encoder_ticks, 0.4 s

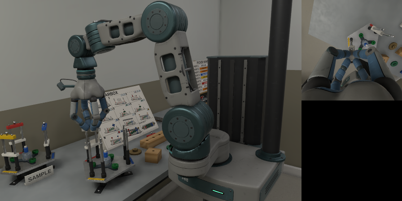R joints -10 87 6 101 1 74 118, 301 -309 248, 0 0 -100, -97 26 0, 17, tips 0 -18 156, 18 0 156, 0 18 156, -18 0 155. Torso joints 586. Base. Camera 728 353 492, -73 -65 -22, -66 75 -4
1932,3038,2113,3192,2056,2886,3385,17,0,-18,156,18,0,156,0,18,156,-18,0,155,586,0,0,2048

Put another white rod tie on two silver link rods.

1921,3051,2110,3220,2055,2861,3374,1,0,8,139,-20,0,126,0,-19,127,19,0,127,586,0,0,2047
